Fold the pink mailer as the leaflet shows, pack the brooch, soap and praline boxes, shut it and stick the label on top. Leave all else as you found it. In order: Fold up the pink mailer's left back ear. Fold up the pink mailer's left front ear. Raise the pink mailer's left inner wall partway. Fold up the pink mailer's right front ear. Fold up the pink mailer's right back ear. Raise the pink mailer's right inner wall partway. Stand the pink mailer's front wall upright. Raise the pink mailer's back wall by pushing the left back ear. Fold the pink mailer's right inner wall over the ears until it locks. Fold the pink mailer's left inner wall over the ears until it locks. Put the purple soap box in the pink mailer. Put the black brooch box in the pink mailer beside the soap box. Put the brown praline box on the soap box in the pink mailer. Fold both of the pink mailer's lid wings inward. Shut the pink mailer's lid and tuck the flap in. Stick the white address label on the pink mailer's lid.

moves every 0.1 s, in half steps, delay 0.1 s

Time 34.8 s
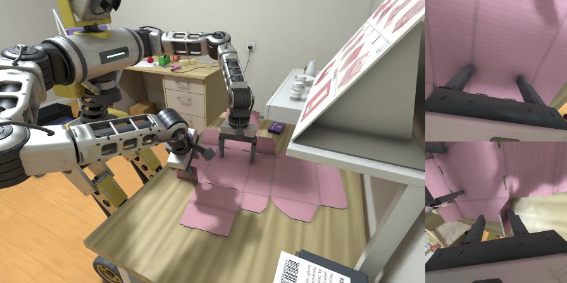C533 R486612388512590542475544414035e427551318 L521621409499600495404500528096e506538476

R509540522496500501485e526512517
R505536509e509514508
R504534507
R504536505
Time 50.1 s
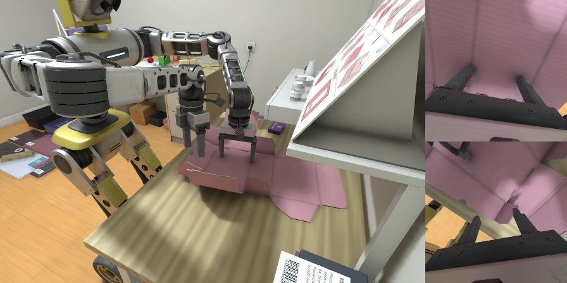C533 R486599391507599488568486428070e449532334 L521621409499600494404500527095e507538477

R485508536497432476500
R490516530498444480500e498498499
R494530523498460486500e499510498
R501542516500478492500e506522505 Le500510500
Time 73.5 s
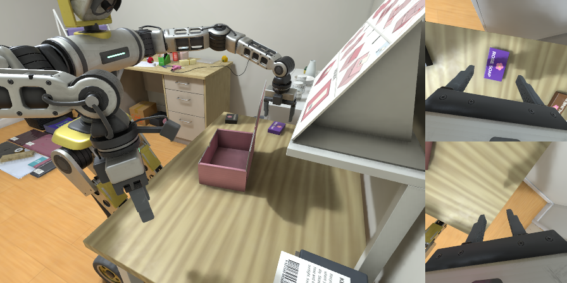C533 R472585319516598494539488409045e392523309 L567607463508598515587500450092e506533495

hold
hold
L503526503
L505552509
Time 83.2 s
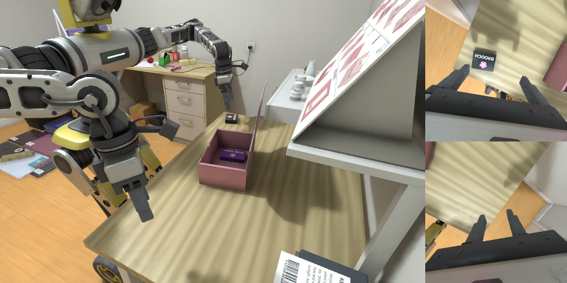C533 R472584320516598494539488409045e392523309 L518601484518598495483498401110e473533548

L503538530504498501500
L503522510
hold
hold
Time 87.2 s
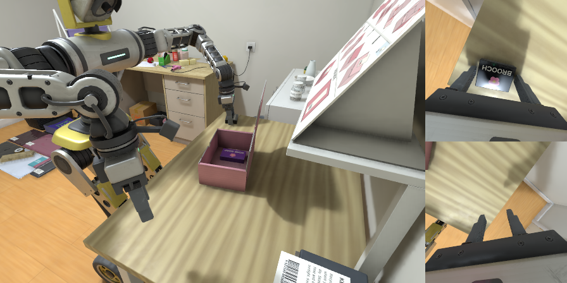C533 R472584320516598494539488409045e392524309 L521621487518598497486500401080e478537545

L500500500500500500497
hold
L500500500500500500497
hold
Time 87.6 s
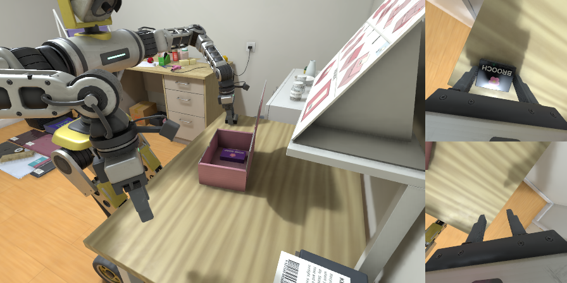C533 R472584320516598494539488409045e392524309 L521621487518598497486500401074e478537545

L500500500500500500497
hold
L500500500500500500497
hold
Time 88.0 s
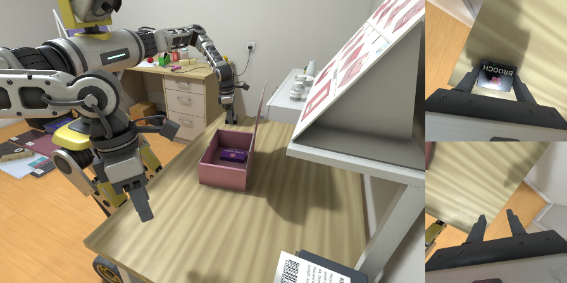C533 R472584320516598494539488409045e392524309 L521621487518598497486500401069e478537545

L500500500500500500497
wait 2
L496474499
L492446494502500499500
L490434465504500499500
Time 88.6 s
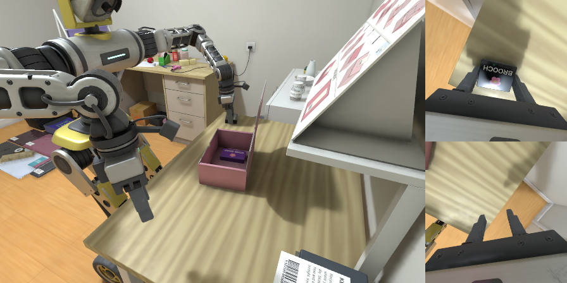C533 R472584320516598494539488409045e392524309 L521617487518598498486500401069e476536546

L491438432506502498500
L490444409508504498500
L492448400506504498500
L493454398504504501500
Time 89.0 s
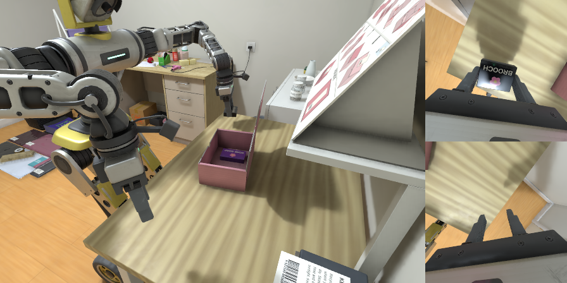C533 R472584320516598494539488409045e392524309 L518604472519598502484505401069e488531535

L492458394
L491464392501504502500e555468403
L493468390499504502500e546472401
L495472389499504502500e537478400
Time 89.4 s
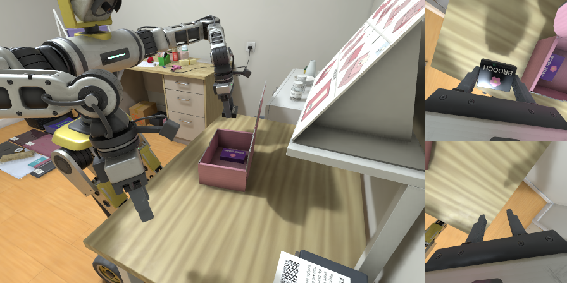C533 R472584320516598494539487409045e392523309 L517595448518598503482506402069e500524514

L492476388499504502500e529484398
L492480386497504503500e521488400
L492484386495504504500e514496398
L494494385494504502500e507502396
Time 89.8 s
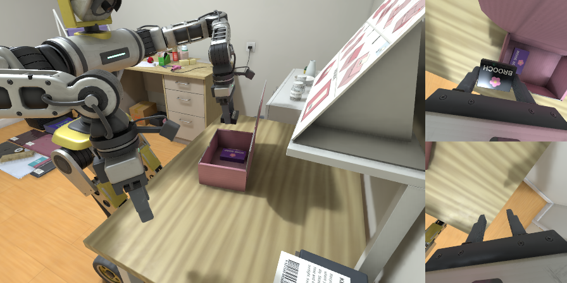C533 R472584320516598494539487409045e392523309 L515590424516599501479504402069e505522491

L494502385496504499500
L495518389496504499500
L495532397496504499500
L497540426495504497500
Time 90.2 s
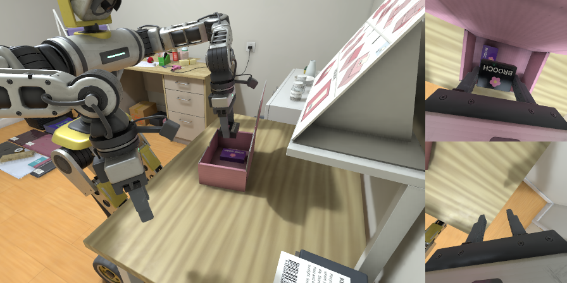C533 R472584320516598494539487409045e392523309 L514592399515599498476502403069e504526469

L500536456496502495500
L501522483497500497500
hold
hold
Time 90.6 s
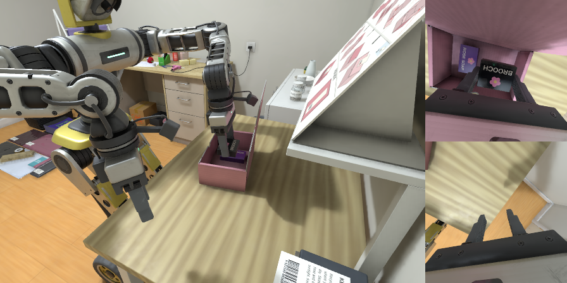C533 R472584320516598494539488409045e392523309 L513598391517599496475500403069e503529464

hold
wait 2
L501500502
hold
hold
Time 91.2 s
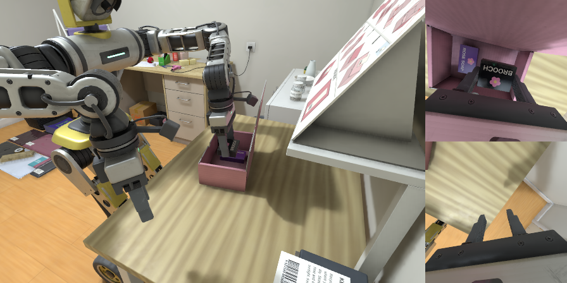C533 R472584320516598494539488409045e392523309 L513598391517598496475500403069e503529464

hold
L501536502e500512492
L501570502
L500584500
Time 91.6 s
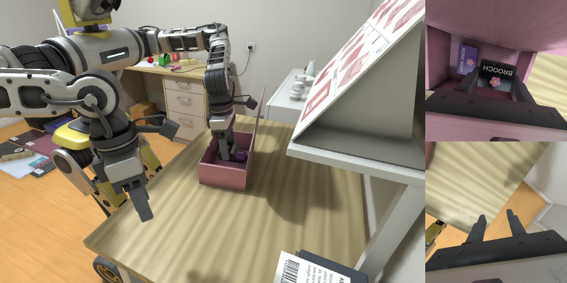C533 R472584320516598494539488409045e392523309 L513606391517598496475500403069e503532463

L499578498
L500560500
L500540500
L500518500
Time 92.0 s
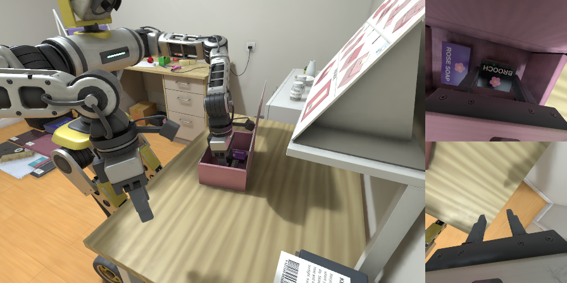C533 R472584320516598494539488409045e392523309 L513619391517598496475500403069e503541461

L500506500500500500512
hold
hold
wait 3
L500460500e503472503
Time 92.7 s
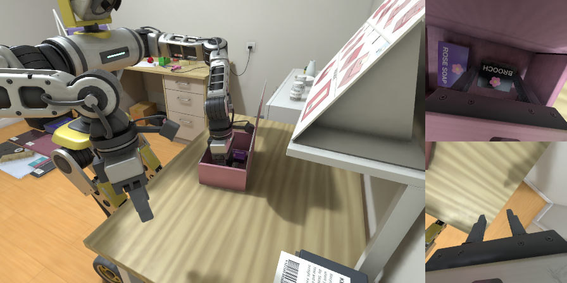C533 R472584320516598494539488409045e392523309 L513620391517599496475500403081e503541461

Re500504500 L500422500e505450509
L500406500e503446510
L499408502500500500497
L500406515499504498500
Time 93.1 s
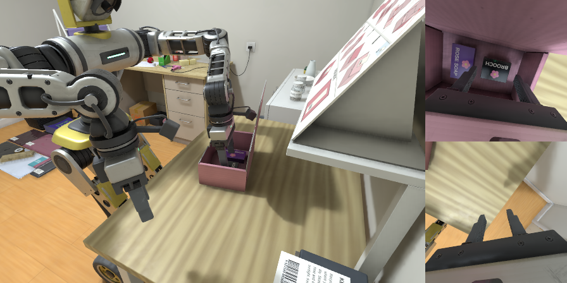C533 R472584320516598494539488409045e392523309 L513604391517598496475500403081e503530464

L501408533499508498497
L504432565500508500500
R500500500 L507462594501508502500e509470595
L501482604502510501500
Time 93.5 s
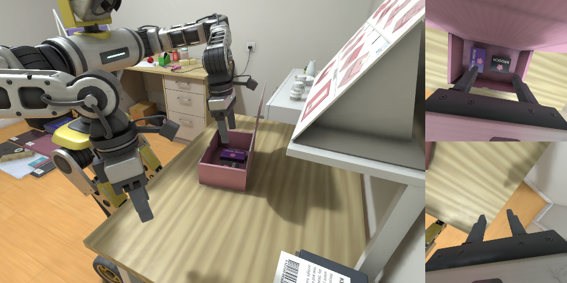C533 R472584319516598494539488409045e392523309 L514587402518598494470500404076e505522479

L494488595502508501500
L492494573501506502500
L492496552501506502500
L495498526
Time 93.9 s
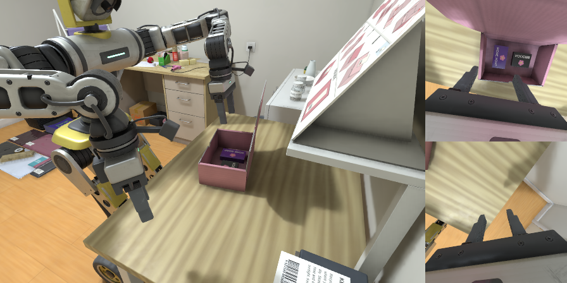C533 R472584320516598494539488409045e392523309 L513585420517598493465500406076e505521496

hold
L500500500
hold
B500500499
B503500489
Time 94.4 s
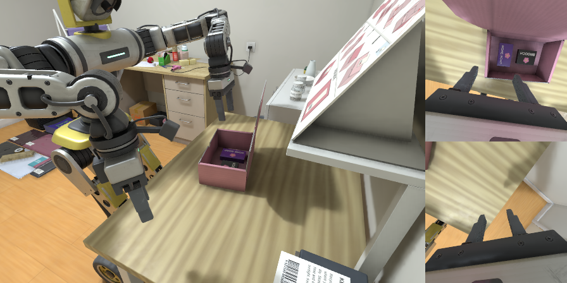C533 R472584319516598494539488409045e392523309 L512584422516598494464500407076e504521497

B509500472
R499502498 B515499455
R499502496 L501502496 B519499445
B519499445
